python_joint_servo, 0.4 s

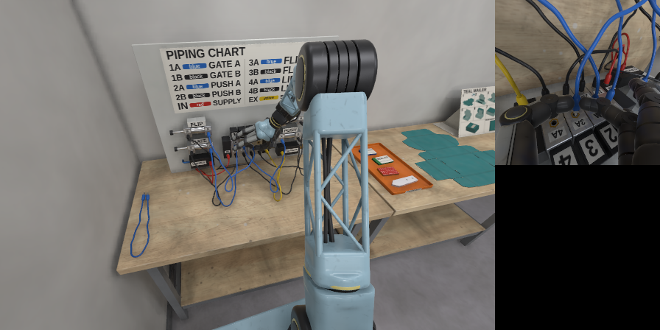R joints 13 32 -5 94 45 51 -130, 819 -76 156, 32 44 -84, 1 88 47, 6, tips 0 -17 158, 30 94 176, 0 12 161, -30 94 177. Torso joints 469. Base. Head -16 40. Camera 22 180 750, 74 -21 -64, -28 -96 0
arm.servo_j([0.227, 0.565, -0.082, 1.642, 0.784, 0.896, -2.266])
arm.gripper.move(0.006)
arm.move_thumb(0.000, -0.017, 0.158)
arm.move_index(0.030, 0.094, 0.176)
arm.move_middle(0.000, 0.012, 0.161)
arm.move_ring(-0.030, 0.094, 0.177)
torso.move(0.469)
base.move(0.000, 0.000, 0.000)
head.move(-0.281, 0.698)

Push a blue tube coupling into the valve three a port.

arm.servo_j([0.234, 0.580, -0.074, 1.618, 0.779, 0.906, -2.287])
arm.gripper.move(0.000)
arm.move_thumb(0.000, -0.009, 0.154)
arm.move_index(0.030, 0.094, 0.177)
arm.move_middle(0.000, -0.003, 0.152)
arm.move_ring(-0.030, 0.093, 0.177)
